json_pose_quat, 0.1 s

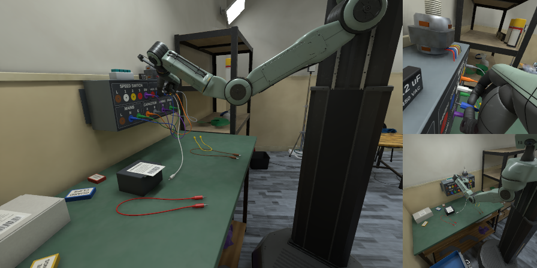R 309 -710 1106, -1 -48 -88, -96 -23 14, 0, tips 23 42 129, 25 67 131, 8 54 75, -13 52 67. Base. Camera 868 90 1173, -69 -67 -28, -69 73 -3
{"arm": {"position": [0.309, -0.710, 1.106], "rotation": [0.202, 0.769, -0.588, 0.146], "gripper": 0.000, "thumb": [0.023, 0.042, 0.129], "index": [0.025, 0.067, 0.131], "middle": [0.008, 0.054, 0.075], "ring": [-0.013, 0.052, 0.067]}, "base": [0.000, 0.000, 0.000]}

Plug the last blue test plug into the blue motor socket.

{"arm": {"position": [0.311, -0.713, 1.107], "rotation": [0.202, 0.770, -0.588, 0.147], "thumb": [0.024, 0.048, 0.126], "index": [0.026, 0.063, 0.130]}}
